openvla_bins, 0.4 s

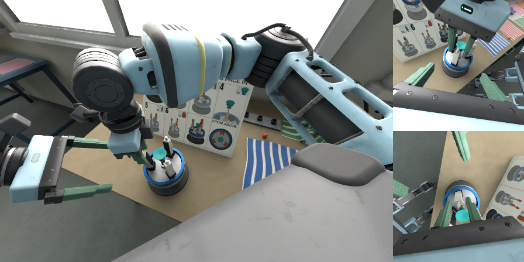R -146 59 353, -5 64 77, -16 -76 63, 34. L -218 80 312, 72 15 68, 41 70 -59, 108. Base. Head -25 50. Camera 1279, 0 -64 -77

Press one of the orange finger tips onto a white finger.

152 101 110 126 139 145 86 128 128 128 128 128 128 251 128 128 128 128 128
